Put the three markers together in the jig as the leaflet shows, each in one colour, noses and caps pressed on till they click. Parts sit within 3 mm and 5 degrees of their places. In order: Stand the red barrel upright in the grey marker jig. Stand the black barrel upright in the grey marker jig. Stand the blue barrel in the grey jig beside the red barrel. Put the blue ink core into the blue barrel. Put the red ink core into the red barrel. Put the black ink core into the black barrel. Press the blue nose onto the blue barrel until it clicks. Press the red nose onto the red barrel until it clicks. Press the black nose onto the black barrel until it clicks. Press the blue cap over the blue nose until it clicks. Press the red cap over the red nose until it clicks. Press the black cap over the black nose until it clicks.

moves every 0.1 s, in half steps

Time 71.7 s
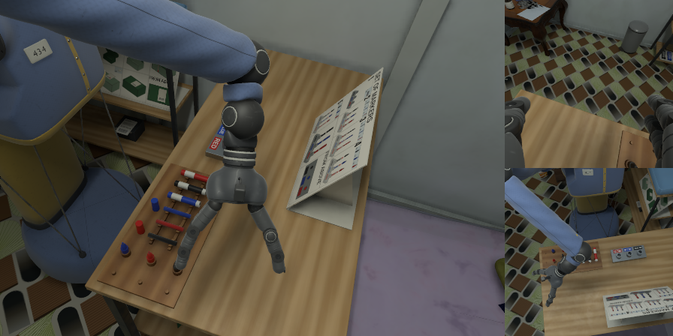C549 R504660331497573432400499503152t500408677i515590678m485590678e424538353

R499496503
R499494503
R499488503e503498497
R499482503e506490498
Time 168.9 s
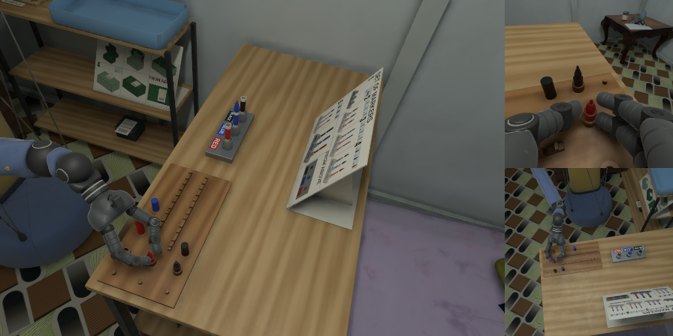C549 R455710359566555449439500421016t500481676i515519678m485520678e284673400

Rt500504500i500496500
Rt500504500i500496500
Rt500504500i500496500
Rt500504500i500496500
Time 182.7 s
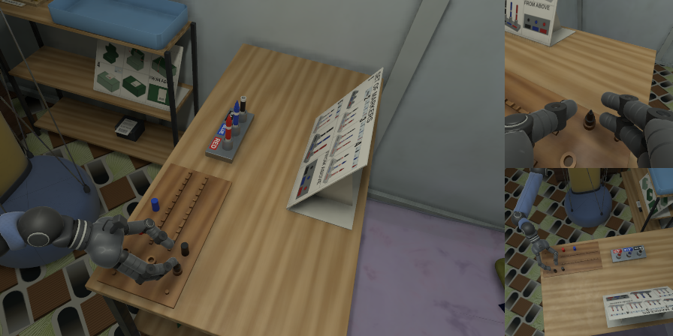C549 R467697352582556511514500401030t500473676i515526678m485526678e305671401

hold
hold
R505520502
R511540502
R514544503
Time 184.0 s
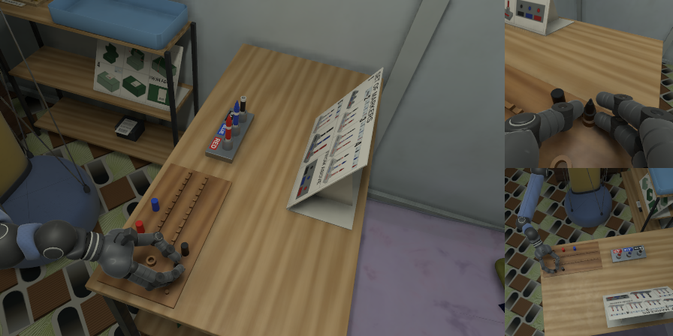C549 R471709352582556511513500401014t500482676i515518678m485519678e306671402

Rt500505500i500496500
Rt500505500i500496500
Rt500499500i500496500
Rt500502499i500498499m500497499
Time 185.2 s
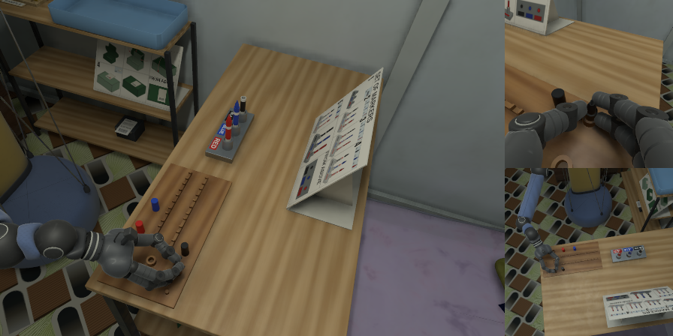C549 R471709353582556511513500401006t500487676i515513678m485519678e307671402

R499486503
R501478502
R501468502t500508497i500495498m500493498
R499454503
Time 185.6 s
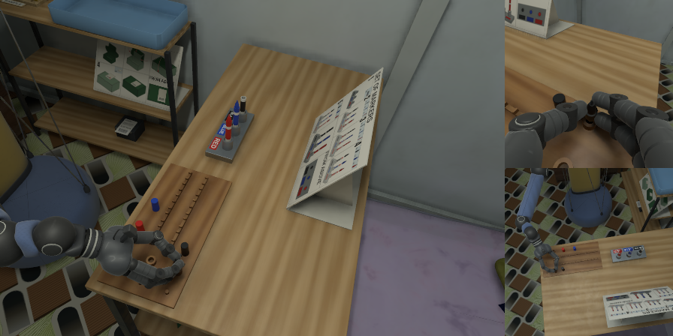C549 R471706353582556511513500401006t500487676i515513677m485519678e307671402

R499442509
R507430529
R515426556500502500500
R521438580501504502500t500509496
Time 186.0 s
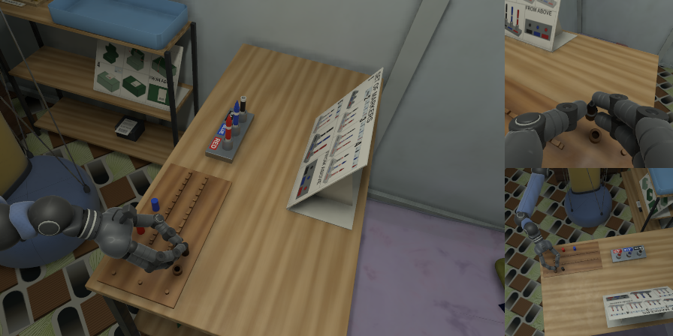C549 R472692358582556510513500401006t500487676i515513677m485519678e308671405

R524452593501504502500
R527464601501506502500t500508496
R528472603500506500500
R529476605500506500500t500508497
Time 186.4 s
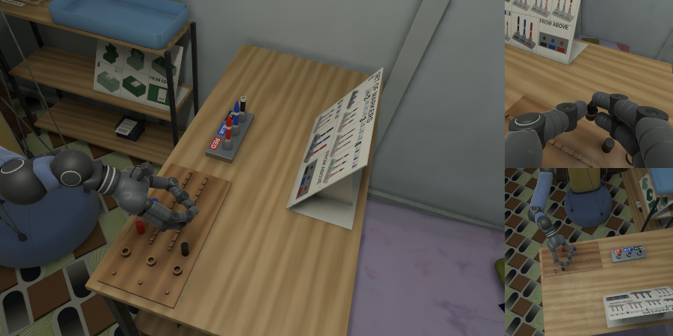C549 R478684379581558507509500400006t500487676i515513677m485519678e311674417

R528476603501506502500
R529478605501506502500
R529476605500506500500e505504541
R527476605500508500500e504502533
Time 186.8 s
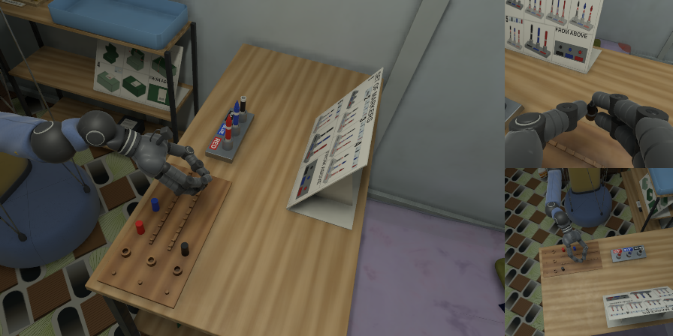C549 R485680401581559504504501400006t500487676i515513677m485519678e313675429

R525476602501508502500e508500527
R529476605501508502500m500492497e514498520
R529474605500508500500e517496511
R529476605500508500500e523492504
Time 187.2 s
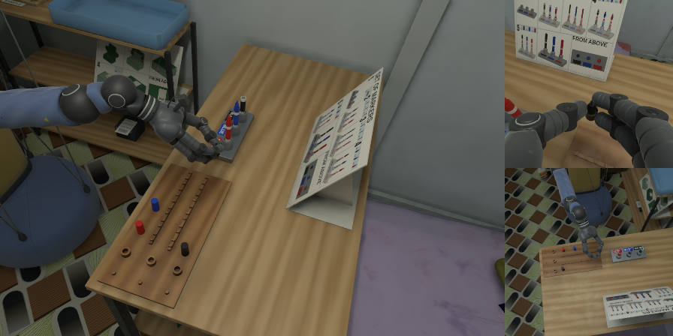C549 R491675422580560500498502400006t500487676i515513677m485519678e315675434

R528476603500506500500e532490499
R529476605500506500500e541486495
R529476605501508502500e549484494
R527476605501508502500e556480496
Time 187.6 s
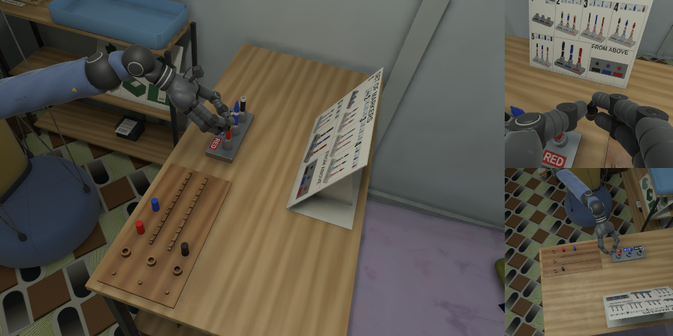C549 R497671444580560496493502400006t500487676i515513677m485519678e322672433

R529476605499506503500e562476500
R529474605501506502500e567472507
R529476605501506502500
R527478605500506500500
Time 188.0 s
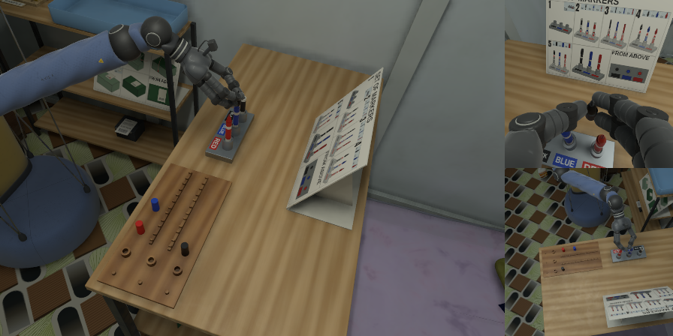C549 R503667466578562492488502401006t500487676i515513677m485519678e336666433

R527484605500506500500e569466530
R528500603501504502500e562466539
R527516595501504502500e551472549
R516536566i500496499
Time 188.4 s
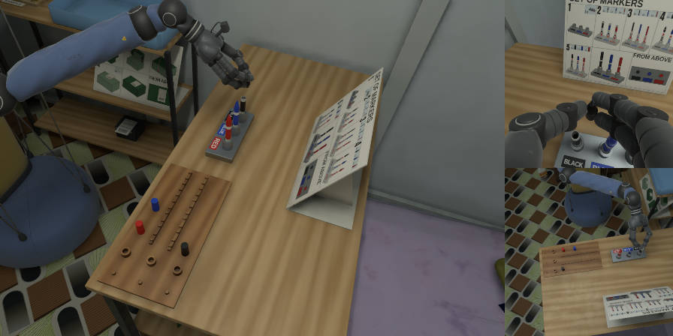C549 R510667487578562489484502401006t500487676i515513677m485519678e349660441

R505550535t500509496i500495498m500492497
R500542511500500500500t500510496i500494498m500491497
R499526503t500508497i500495499m500493498
R498510501
